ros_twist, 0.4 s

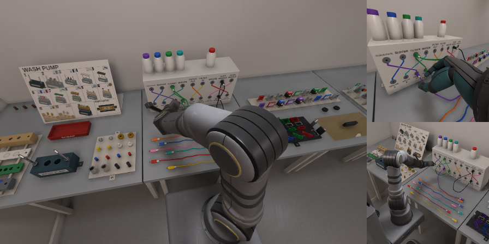R 517 131 174, 62 32 -72, 57 -81 13, 11, tips 13 23 105, 13 56 105, 5 36 62. Base. Head -10 51. Camera 19 146 674, 62 -11 -78, -17 -98 0

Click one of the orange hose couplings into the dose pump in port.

twist: {linear: {x: -0.064, y: 0.040, z: -0.051}, angular: {x: -0.56, y: -0.13, z: 0.34}}
gripper: {position: 0.010}
thumb: {thumb_x: 0.000, thumb_y: 0.000, thumb_z: 0.000}
index: {index_x: 0.000, index_y: 0.000, index_z: 0.000}
middle: {middle_x: 0.000, middle_y: 0.000, middle_z: 0.000}
cmd_vel: {linear: {x: -0.001, y: 0.000}, angular: {z: 0.000}}
head: {pan: 0.00, tilt: 0.00}
